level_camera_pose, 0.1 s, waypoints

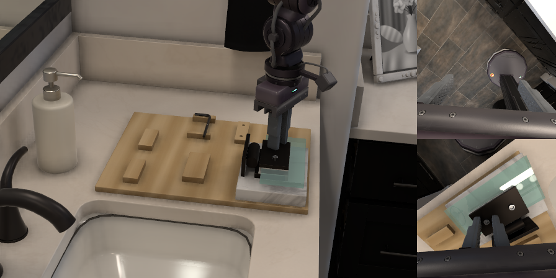R 148 616 1109, 0 100 0, -59 0 -80, 19. L 409 347 397, 0 100 0, -51 0 86, 110. Base. Camera 697, 2 49 87, 100 -3 0
R537654527500600500441500420019 L602587349500600500449500586110 B500500500

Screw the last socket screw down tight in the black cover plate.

R537654527500600500440500420000
